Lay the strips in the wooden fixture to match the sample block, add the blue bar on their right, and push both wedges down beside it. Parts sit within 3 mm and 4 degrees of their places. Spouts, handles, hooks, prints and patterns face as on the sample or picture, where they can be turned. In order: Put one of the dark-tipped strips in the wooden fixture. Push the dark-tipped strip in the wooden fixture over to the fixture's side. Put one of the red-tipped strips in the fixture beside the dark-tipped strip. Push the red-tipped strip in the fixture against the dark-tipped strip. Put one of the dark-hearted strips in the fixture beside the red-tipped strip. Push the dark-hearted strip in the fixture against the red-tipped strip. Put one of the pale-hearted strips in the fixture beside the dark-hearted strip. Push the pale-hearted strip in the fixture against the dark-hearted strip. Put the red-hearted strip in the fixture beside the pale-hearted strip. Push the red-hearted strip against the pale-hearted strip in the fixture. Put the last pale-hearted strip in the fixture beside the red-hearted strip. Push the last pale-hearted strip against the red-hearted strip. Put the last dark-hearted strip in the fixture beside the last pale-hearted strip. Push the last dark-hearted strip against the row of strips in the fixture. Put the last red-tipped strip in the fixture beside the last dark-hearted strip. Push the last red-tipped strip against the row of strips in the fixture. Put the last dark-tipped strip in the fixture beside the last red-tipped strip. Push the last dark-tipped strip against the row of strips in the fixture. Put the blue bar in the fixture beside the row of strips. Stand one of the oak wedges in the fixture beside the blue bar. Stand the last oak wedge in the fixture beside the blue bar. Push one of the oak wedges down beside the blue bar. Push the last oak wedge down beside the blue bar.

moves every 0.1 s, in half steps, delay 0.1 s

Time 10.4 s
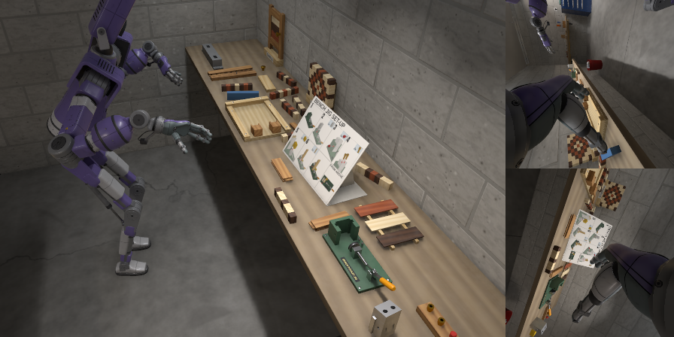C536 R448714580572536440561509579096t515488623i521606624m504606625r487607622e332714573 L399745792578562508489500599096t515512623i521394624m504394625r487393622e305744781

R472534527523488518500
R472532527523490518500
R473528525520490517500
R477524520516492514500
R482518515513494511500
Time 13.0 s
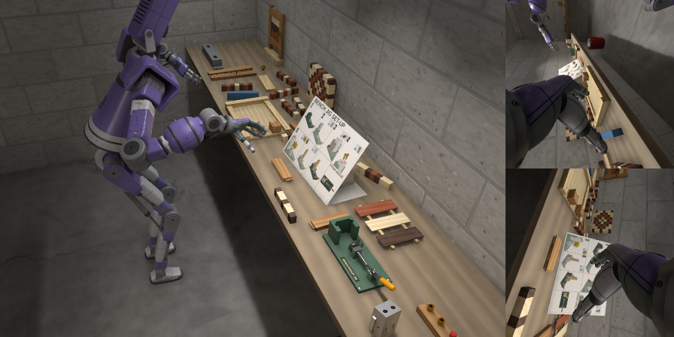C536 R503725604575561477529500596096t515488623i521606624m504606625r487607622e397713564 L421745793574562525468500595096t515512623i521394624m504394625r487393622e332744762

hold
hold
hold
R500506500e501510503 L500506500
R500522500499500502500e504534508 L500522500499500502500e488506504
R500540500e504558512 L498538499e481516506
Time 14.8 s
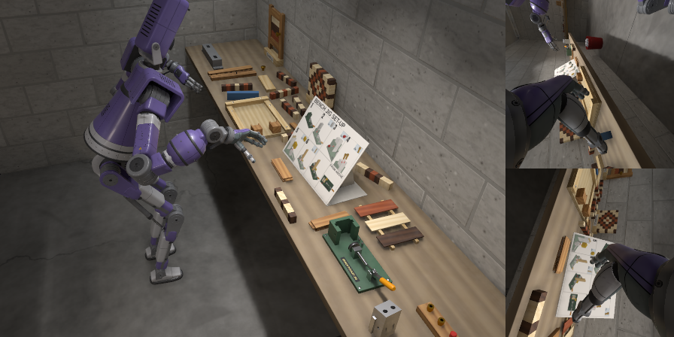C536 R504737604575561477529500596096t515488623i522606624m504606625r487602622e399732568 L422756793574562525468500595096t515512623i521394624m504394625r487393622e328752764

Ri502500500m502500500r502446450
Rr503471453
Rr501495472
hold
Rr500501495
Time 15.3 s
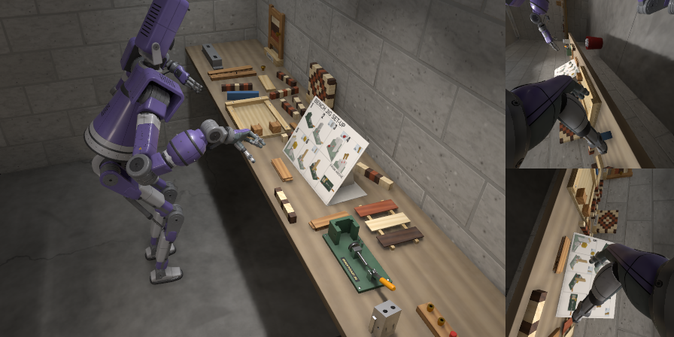C536 R504737604575561477529500596096t515488623i524605624m506606625r490540569e399732568 L422757793574562525468500595096t515512623i521394624m504394625r487393622e328752764

R503502497500504500500t500505501i500491501m500494500
R509506491500508500500t500511501i500486501m500489500
R518512483500516500500t500511501i500486500m500488500
R528520473500526500500t500513500i500489500m500488500
R532526468500532500500t500512500i500488500m500488500
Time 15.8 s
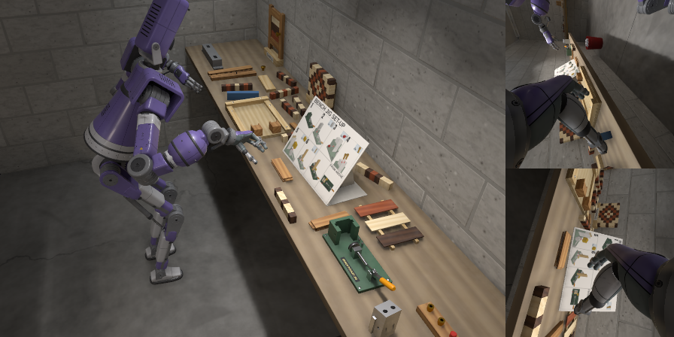C536 R507738601573562470537500593079t515499624i524590625m506595625r490541566e400732568 L422757793574562525468500595096t515512623i521394624m504394625r487393622e328752764

R535526465499534497500t500513500i500494500m500488500
R537526464499536497500t500506500i500495500m500490500
R540528463500538500500t500505500i500497500m500495500
R540528463500538500500t500499500i500499500m501500500
R539528460498538499500t500513499i499493500m500495499r500500499
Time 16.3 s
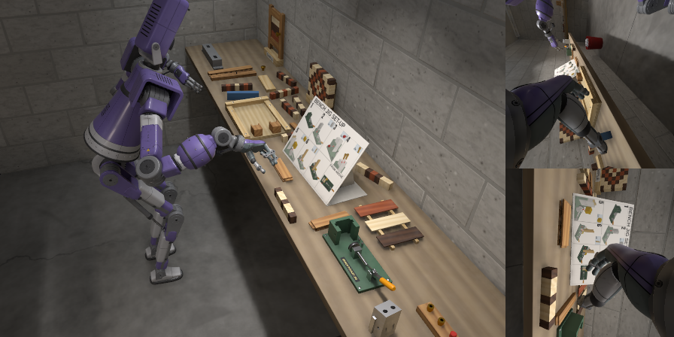C536 R516746591560561448565500576054t515512624i524581625m506581625r490541566e406735569 L422757793574562525468500595096t515512623i521394624m504394625r487393622e328752764

R538528462498536499500t500501500i500499500m500499500r500499500
R538528462501536498500t500510499i500494499m500494499r500500499
R540528463501536498500t500497500i500502500m500501500r500500501e546522526
R540528463500536500500i500502500
R540532463498536499500
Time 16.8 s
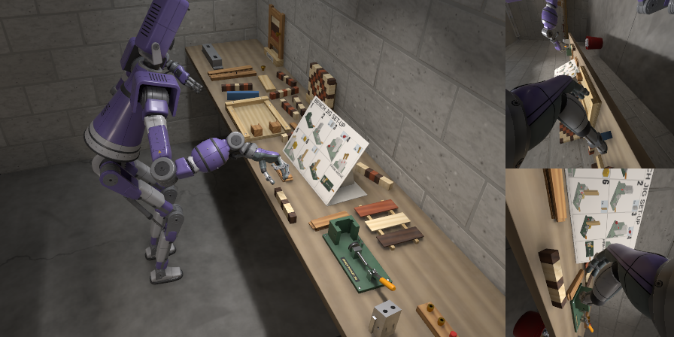C536 R525753580540561431586500550044t515518624i523577625m506577625r490540566e417739574 L422756793574562525468500595096t515512623i521394624m504394625r487393622e328752764

R535538465498532499500
R526542473500524500500
R516540484500514500500
R506532494500506500500
hold
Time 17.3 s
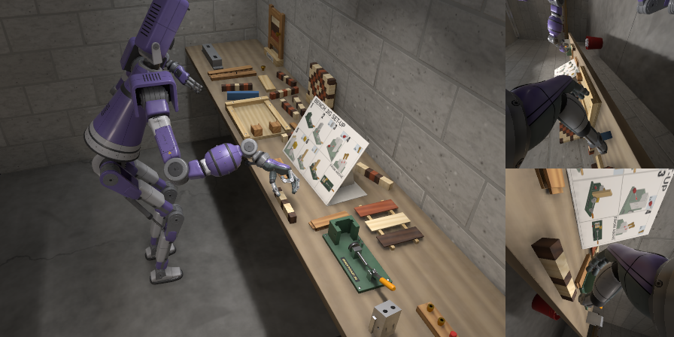C536 R532763573524560424595500530049t515515624i524579625m506579625r490540566e427744581 L422757793574562525468500595096t515512623i521394624m504394625r487393622e328752764

hold
R500500500
hold
R500508500t500505500i500495500m500496500
R500522500
R500534500500502500500i500495500m500496500
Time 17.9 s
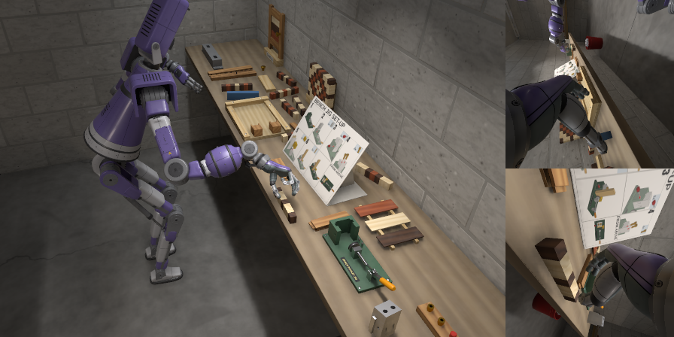C536 R532765573524560424595500530045t515517624i524577625m506577625r490540566e427745582 L422757793574562525468500595096t515512623i521394624m504394625r487393622e328752764

R500540500t500504500i500495500m500496500
R500538500i500495500m500496500
R498536499t500503500i500495500m500496500
R500526500t500503500i500495500m500496500
R500520500t500503500i500495500m500496500
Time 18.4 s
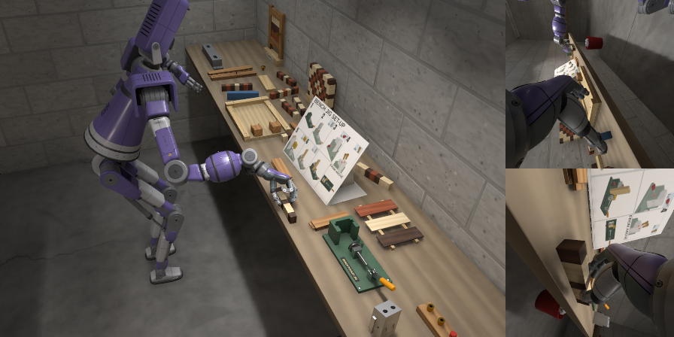C536 R532774572523560424596500529033t515522624i524569625m506571625r490540566e426749585 L422757793574562525468500595096t515512623i521394624m504394625r487393622e328752764

R500510500t500503500i500495500m500496500
Rt500504500i500495500m500496500
Ri500495500m500496500
R500500500t500499500i500501500m500496500
Ri500501500m500496501
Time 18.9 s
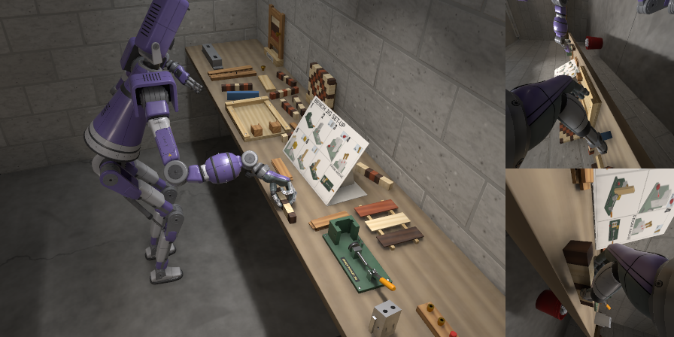C536 R532776573523560424596500529024t515525624i524563626m506565625r490540566e426749586 L422757793574562525468500595096t515512623i521394624m504394625r487393622e328752764

Rm500496501
Rt500504500i500498500m500500499
Rt500509499i500495499m500499498r500500498
Rt501514497i499493498m500497497r500500497
Rt501513497i499493498m500494498
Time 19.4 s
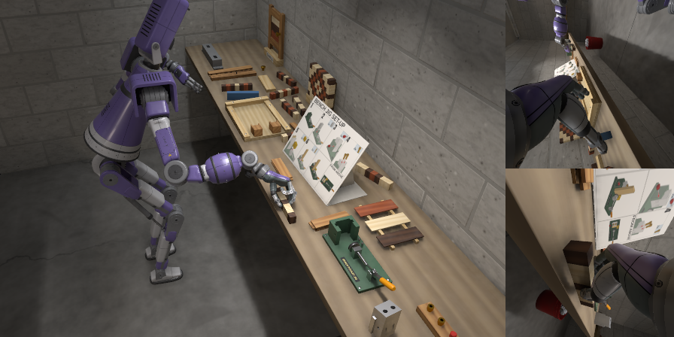C536 R532776573523560424596500529023t515526624i524563626m506564625r490540565e426749586 L422757793574562525468500595096t515512623i521394624m504394625r487393622e328752764

Rt501513497i499492498m500493498r500500497
Rr500500497
hold
Rr500500497
R500490500
R500470500
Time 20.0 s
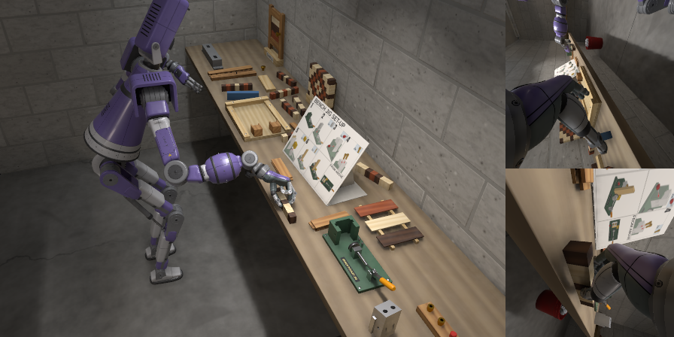C536 R532776573523560424596500529022t515526624i524562626m507563625r490540560e426749586 L422757793574562525468500595096t515512623i521394624m504394625r487393622e328752764

R500444500r500501497
R499422504500498500500
R497416522500494500500
R491422547500490500500r500501499
R486440573500484500500
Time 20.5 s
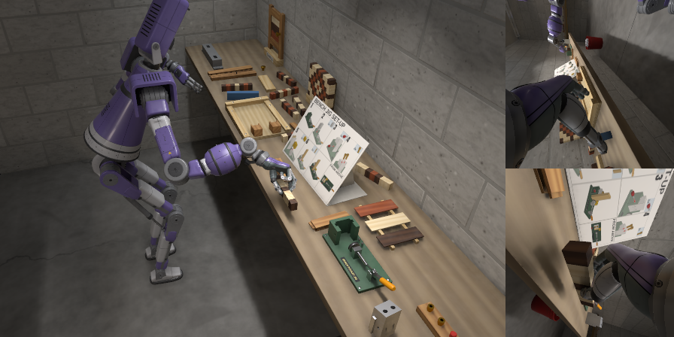C536 R531759576525560424595500532022t515526624i524562626m507563625r490541557e427744582 L422757793574562525468500595096t515512623i521394624m504394625r487393622e328752764

R482460591500478500500
R480478605501474503500
R479488609501474503500
R478492611502474501500
R477494613500474500500
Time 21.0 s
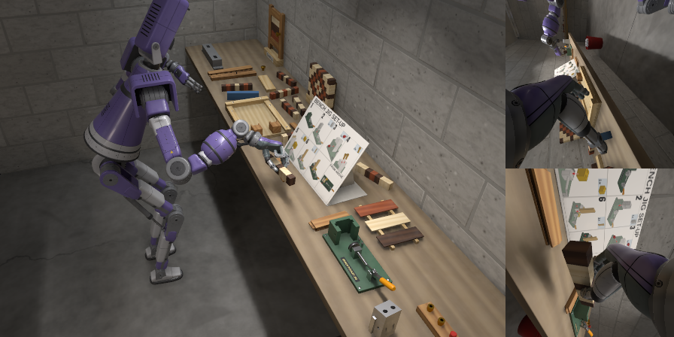C536 R527751602540561431586501551022t515526624i524562626m507563625r490542556e429744582 L422757793574562525468500595096t515512623i521394624m504394625r487393622e328752764

R478492611499474502500
R478494611501472503500
R479494613502472501500t502514497r500501499
R481494609502474501500
R480494611501472503500
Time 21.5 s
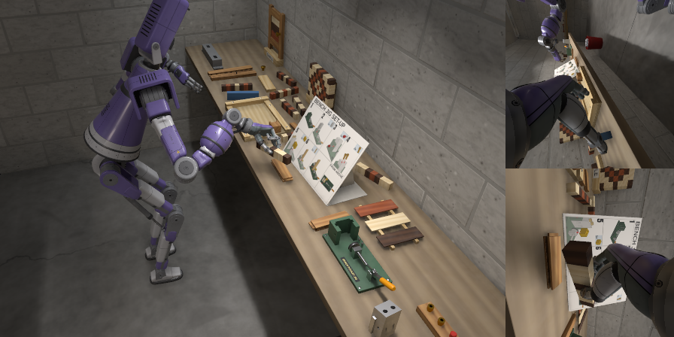C536 R521749631555561443571501570022t516526625i524562626m507563625r490543556e434747588 L422757793574562525468500595096t515512623i521394624m504394625r487393622e328752764

R478496611501472503500
R478496611502472501500
R478496611502472501500
R480498611502472501500
R480500611502474501500
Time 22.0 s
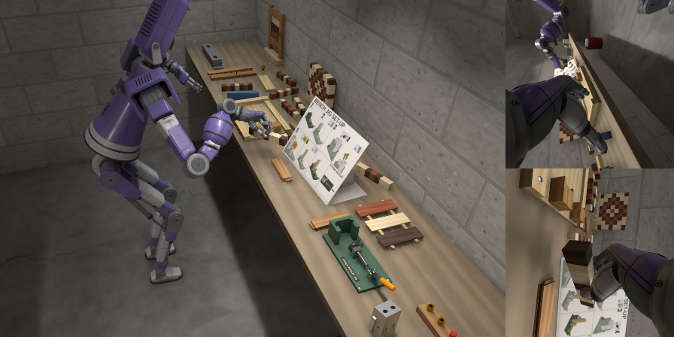C536 R516748661567562459552501586022t516526625i524563626m507563625r490543555e443752601 L422757793574562525468500595096t515512623i521394624m504394625r487393622e328752764

R481500609499474502500
R479500609499472502500
R479500609502472501500
R480502611502472501500
R480502611502472501500
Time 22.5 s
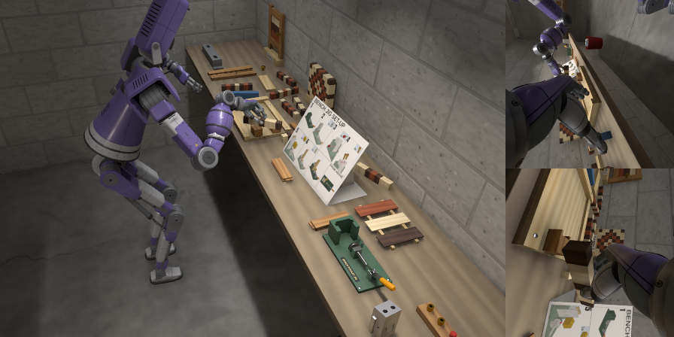C536 R510749690574563476530501595022t516526625i524563626m507563625r490543555e449755618 L422757793574562525468500595096t515512623i521394624m504394625r487393622e328752764

R480504611501472503500
R481504609501472503500
R481504609502472501500
R481506608502474501500
R480506611502472501500
